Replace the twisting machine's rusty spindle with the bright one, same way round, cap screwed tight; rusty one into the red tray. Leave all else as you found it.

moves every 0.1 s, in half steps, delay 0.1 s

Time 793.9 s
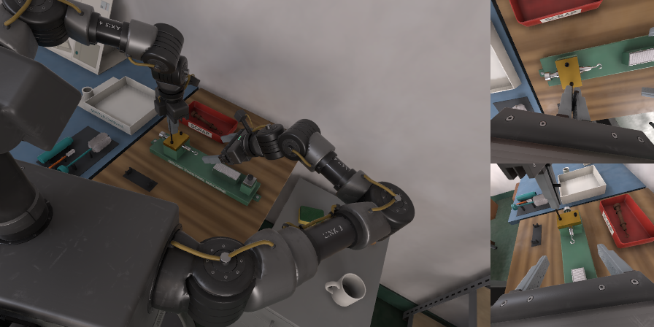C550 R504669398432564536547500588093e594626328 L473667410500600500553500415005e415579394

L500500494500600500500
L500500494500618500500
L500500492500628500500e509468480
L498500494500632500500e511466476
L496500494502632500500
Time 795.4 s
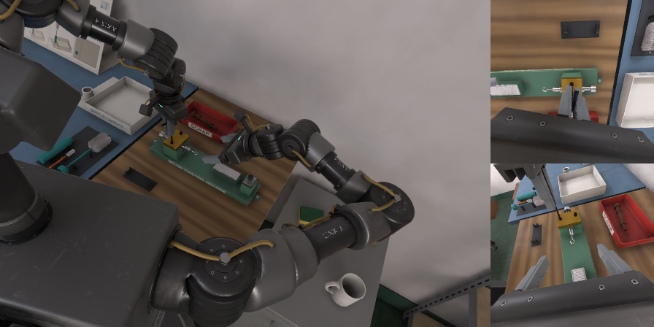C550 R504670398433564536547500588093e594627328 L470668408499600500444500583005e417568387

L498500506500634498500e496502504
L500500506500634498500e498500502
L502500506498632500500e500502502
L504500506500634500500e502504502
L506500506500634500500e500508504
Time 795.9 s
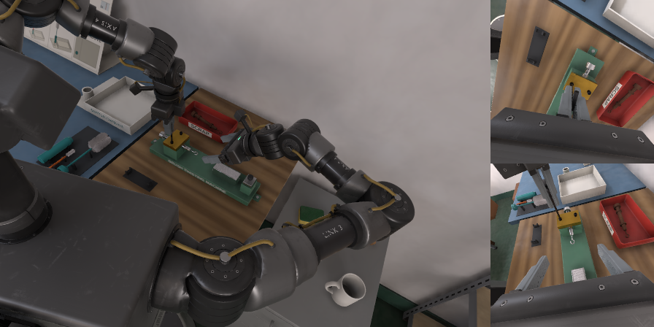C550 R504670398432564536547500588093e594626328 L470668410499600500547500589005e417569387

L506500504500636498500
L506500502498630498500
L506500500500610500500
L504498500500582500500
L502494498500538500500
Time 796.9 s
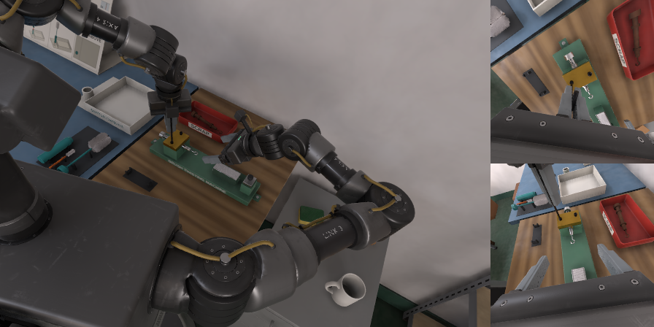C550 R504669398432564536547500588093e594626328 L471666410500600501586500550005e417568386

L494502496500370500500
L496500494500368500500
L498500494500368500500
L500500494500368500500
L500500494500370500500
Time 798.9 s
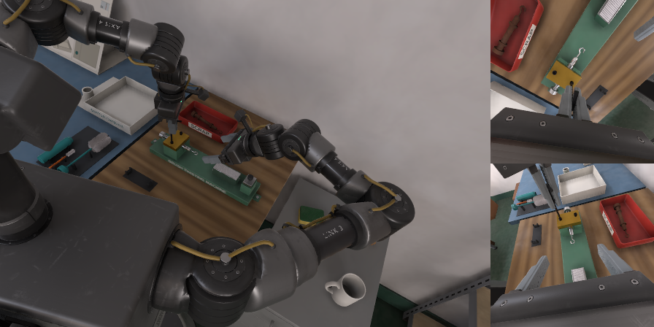C550 R504669398432564536547500588093e594626328 L473666409500600500511500401005e415580394

L498500504500388500500e498500500
L498498504500412500500e498496498
L498498502500450500500
hold
hold
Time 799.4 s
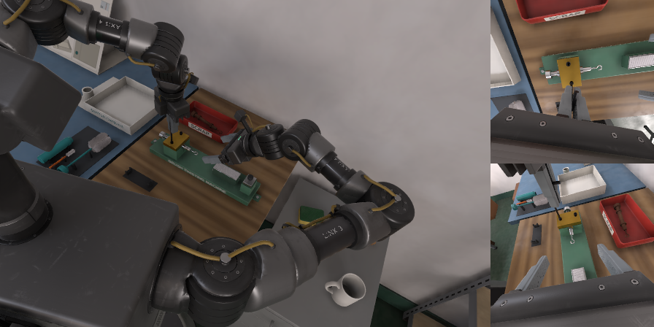C550 R504670398432564536547500588093e594627328 L472666410500600500566500425005e414579394

L500500500500500500500
hold
L500502500
L500504500
L500506500500508500500
L500508500500520500500
L500508498500540500500
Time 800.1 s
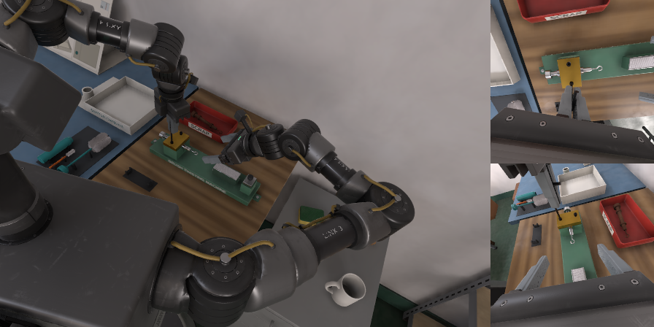C550 R504670398432564536547500588093e594627328 L472667410500600500564500423005e415580394

L500504496500560500500
L500500496500584500500e504478488
L500500494500608500500
L500500494500622500500
L498500494502630500500e511468480
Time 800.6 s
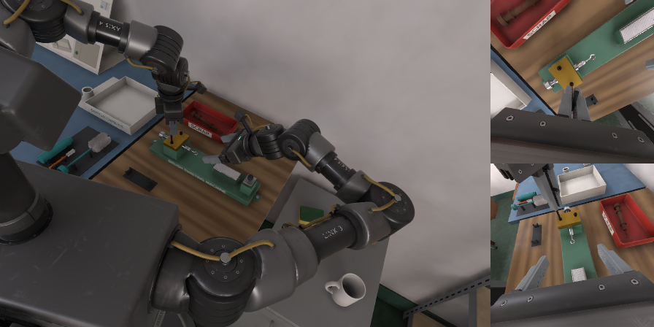C550 R504669398432564536547500588093e594627328 L473668409501600500507500400005e415576392

L498500494502632500500
L496502494502632500500
L496502496502632502500
L494502498500630502500
L494502500500630500500e502490492
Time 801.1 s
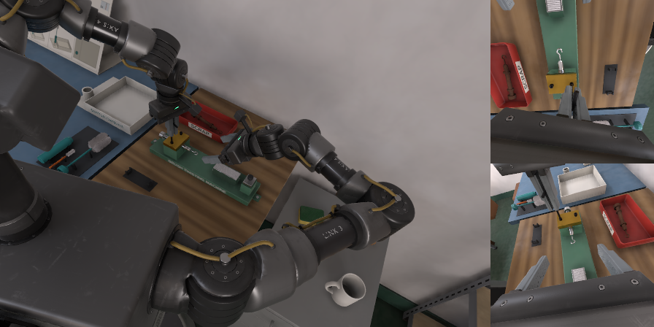C550 R504669398432564536547500588093e594626328 L472668408500600500416500446005e418569387

L494502500500630500500e496496498
L494502502502630500500e494502504
L494502504502630500500
L494502504500632500500e496498500
L496502506500630500500e496504504
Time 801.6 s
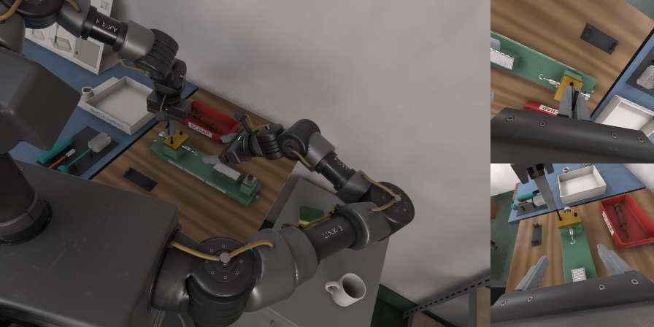C550 R504669398432564536547500588093e594626328 L470668408500600500412500547005e417568386

L498502506500632500500e494506506
L498502508500630498500e496502504
L500502506500618498500e496504504
L502502506500596498500
L502502504500564500500
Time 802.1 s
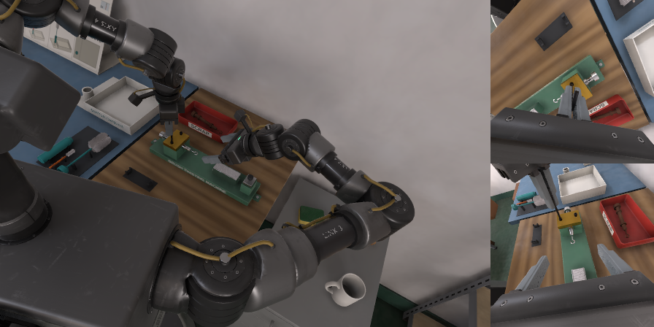C550 R504669398433564536547500588093e594627328 L470668409499600500494500600005e417569387

L502502502500532500500
hold
hold
hold
L502502500500512498500
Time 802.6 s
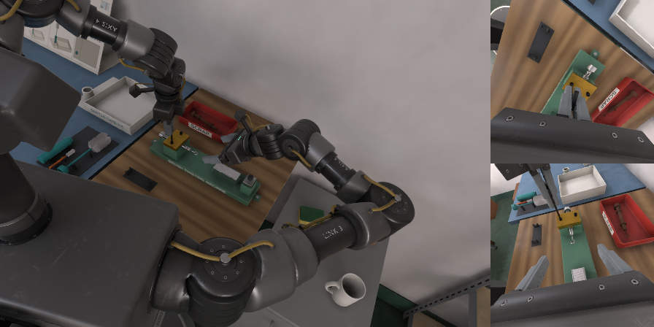C550 R504669398432564536547500588093e594627328 L470668409499600500516500599005e417568386

L502502502500526498500e494506508
L502502502500534498500
L502502502500536500500e496508508
L502502502500536500500
L502502502500536500500e498508504
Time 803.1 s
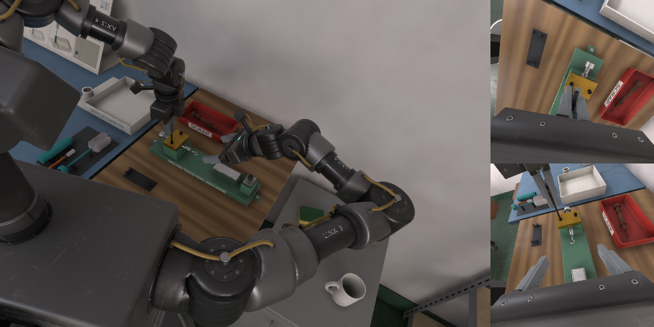C550 R504669398433564536547500588093e594626328 L470668410499600501537500593005e417569387

L502502502500536500500
L502502502500536500500e498506504
L502502502500536500500
L502502500500534498500
L502502500500528498500
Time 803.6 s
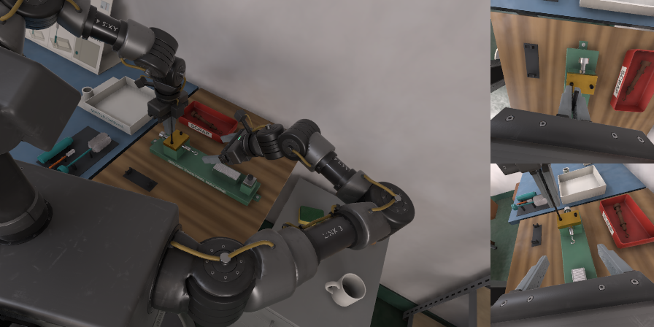C550 R504669398432564536547500588093e594626328 L470668410499600500563500578005e417569387

L502502500500520500500
L502502500500514500500e500506504
L502502500500512500500
L502502500500512500500
L500500500500498500500
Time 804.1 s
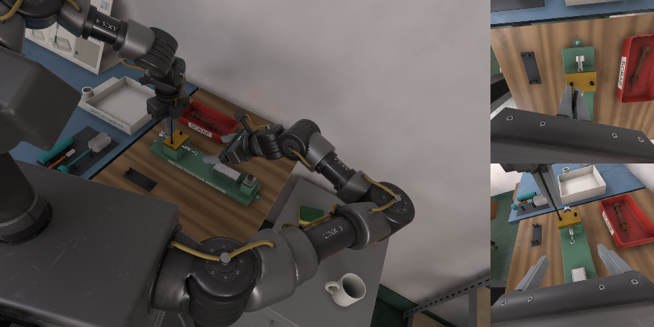C550 R504669398432564536547500588093e594626328 L470668410500600501573500568005e417569387

hold
hold
hold
hold
L500500500500490500500
L500500500500482500500
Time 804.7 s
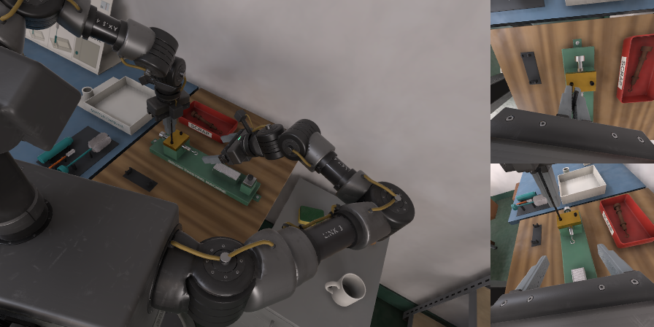C550 R504669398432564536547500588093e594626328 L470668410500600501572500569005e417569388

L500494500500480500500
L500488500500478498500
L502484500500462498500
L502486502500438498500
L504492504500410500500
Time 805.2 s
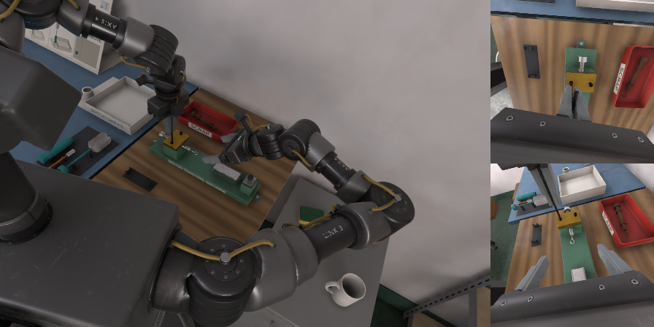C550 R504669398432564536547500588093e594626328 L470666410500600500554500584005e415570389

L504496506500388500500
L506500506500376500500
L508500506500372500500
L508500506500372500500
L510498506500372500500
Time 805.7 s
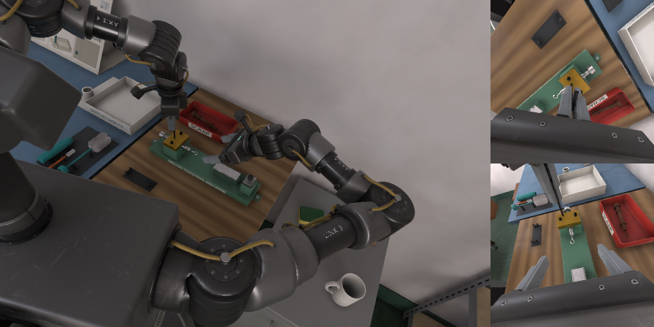C550 R504670398433564536547500588093e594626328 L472665412500600500465500594005e415577392

L510500508500372500500e510522506
L512500508498372500500e514512500
L514500510500372500500e516504494
L514500510500372500500e516506496
L514500512500374500500e516504494
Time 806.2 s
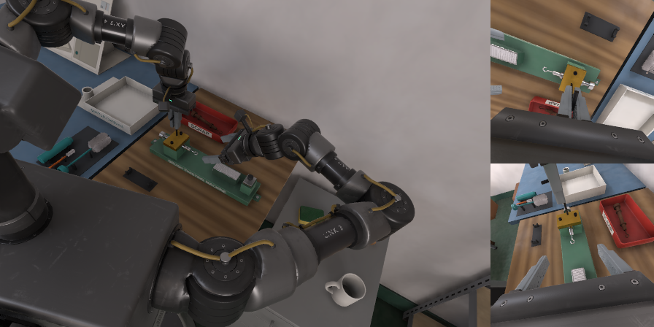C550 R504670398433564536547500588093e594626328 L474665414500600500401500516005e418580393

L512500514500372500500e516504494
L512500516500370500500e516506494
L512500516500372500500e516506494
L512500516500374500500e516510496
L509500518500372500500e516510496
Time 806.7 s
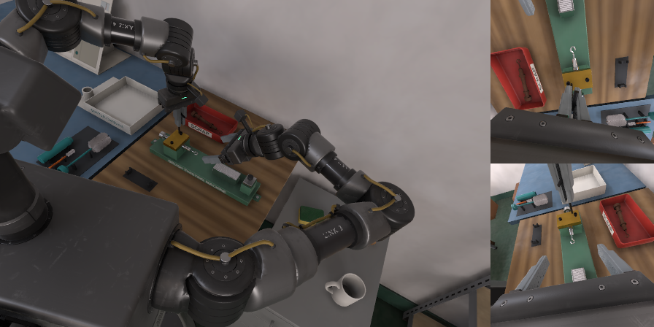C550 R504670398432564536547500588093e594626328 L477665417500600500436500423005e422582391

L506500514500370500500e512508496
L502500512500374500500e508502496
L500500506500396500500e502500498
L500500504500420500500
L500500502500454500500
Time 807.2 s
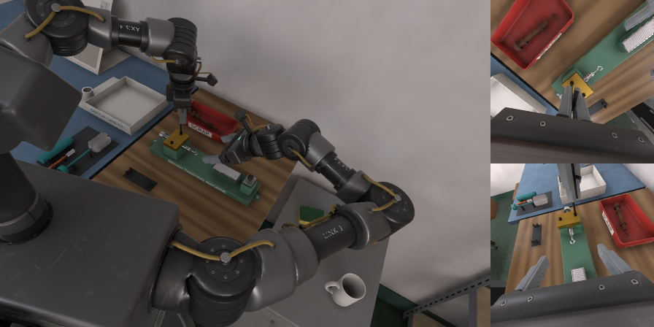C550 R504669398432564536547500588093e594626328 L478665420500600500527500404005e424583391

hold
L498500500500496500500
hold
hold
L500502500
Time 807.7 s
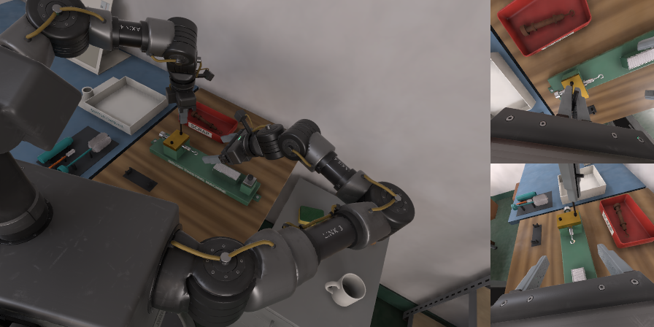C550 R504670398432564536547500588093e594626328 L478665420500600500540500408005e424584391

L500504498500502500500
L500506498500514500500
L500508498500528498500
L500506498500552498500
L500504496500572500500
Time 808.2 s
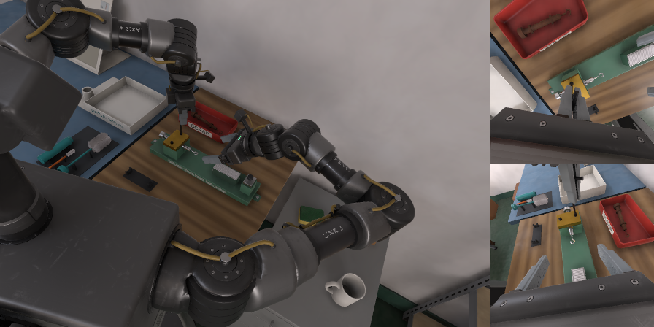C550 R504670398432564536547500588093e594626328 L478667420501600500529500404005e423584392

L500500494500598500500e504472486
L498500494502618502500
L496500494502630500500
L496500494502634500500
L494500496500634500500e500484492
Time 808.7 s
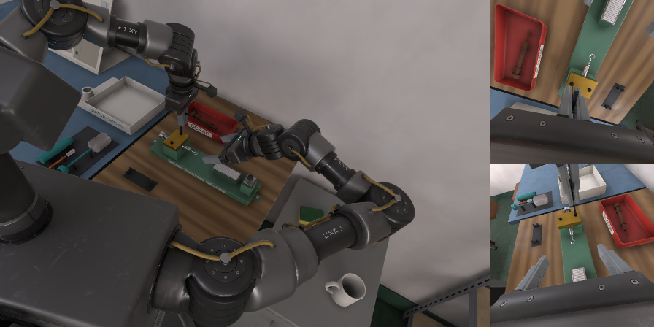C550 R504669398432564536547500588093e594626328 L478667419501600500445501416005e423577389

L494500496500632502500e500494496
L494500498502632502500e500496498
L492500500502632500500e496496500
L492500500500632500500e494498502
L494500502500634500500e494502504
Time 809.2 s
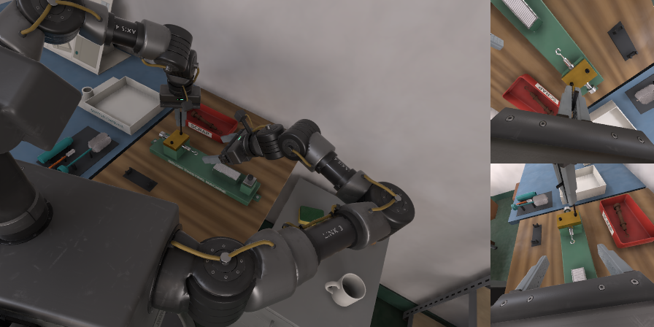C550 R504670398432564536547500588093e594627328 L477667418500600500400500509005e423576388

L494500504500632500500e496500502
L496500504500634500500e496500502
L496500506500632500500e496500502
L498500506500634500500e498500500
L500500506500634498500e498502502
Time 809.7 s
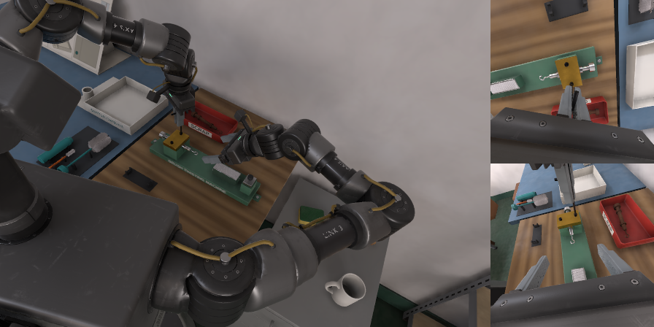C550 R504669398432564536547500588093e594626328 L475667419499600500461500592005e423576388

L500500506500634498500e498504502
L502500506500634500500e500506502
L504500506500634500500e502506502
L506500504500632500500
L506500502500630498500
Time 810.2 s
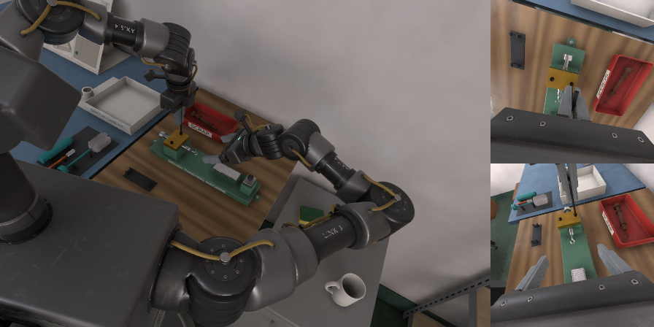C550 R504669398432564536547500588093e594626328 L476667421499600500564500577005e423576388

L506500500500610498500
L504500500500582500500
L502494498500538500500
L500490498500496500500
L498488498500450500500
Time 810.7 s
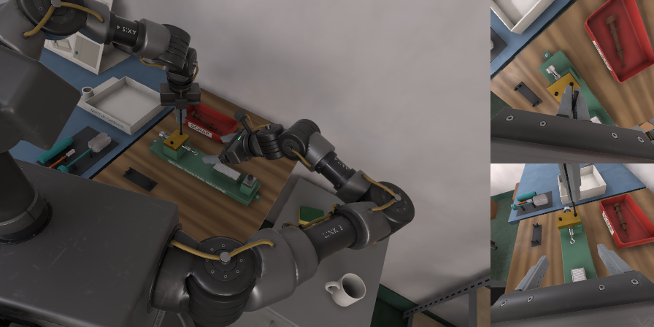C550 R504670398432564536547500588093e594626328 L476667421500600501598500521005e425573386

L496492498498418500500
L494498498498390500500
L494502498498376500500
L494502496500372500500
L496500492500370500500
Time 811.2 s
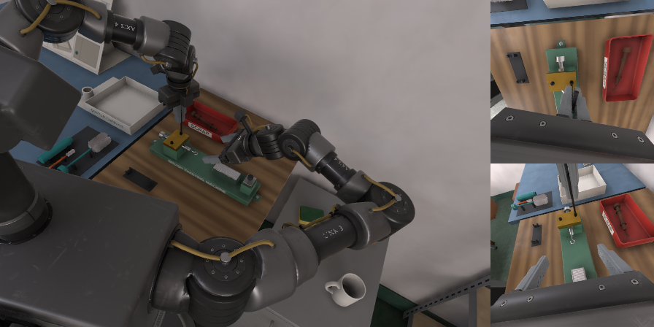C550 R504670398432564536547500588093e594626328 L476666421500600500556500583005e422577389

L498498492500368500500
L500498492500368500500
L500500494500368502500e498516506
L502500494500370502500e502502498
L504500494500368500500e504496496
